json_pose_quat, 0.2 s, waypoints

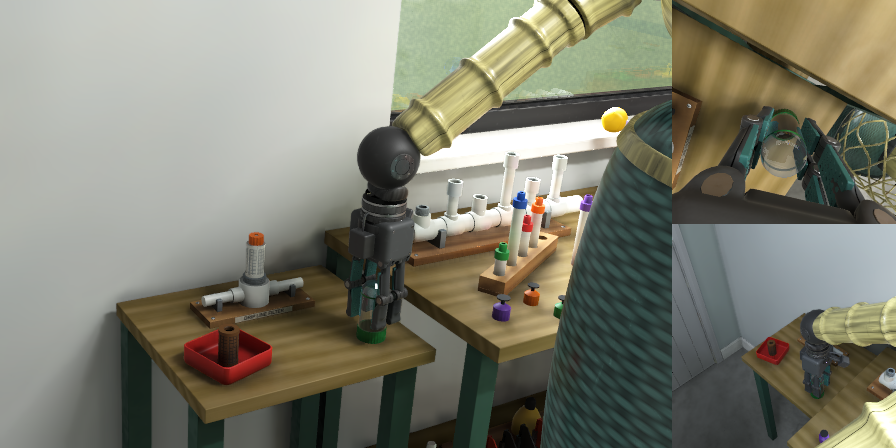R 608 -87 49, 0 0 -100, -100 -5 0, 39. Camera -259 755 646, 70 -61 -36, -63 -77 7
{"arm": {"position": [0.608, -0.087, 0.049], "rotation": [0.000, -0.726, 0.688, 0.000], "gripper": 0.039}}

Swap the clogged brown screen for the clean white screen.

{"arm": {"position": [0.613, -0.083, 0.111], "rotation": [0.001, -0.832, 0.555, 0.000], "gripper": 0.030}}
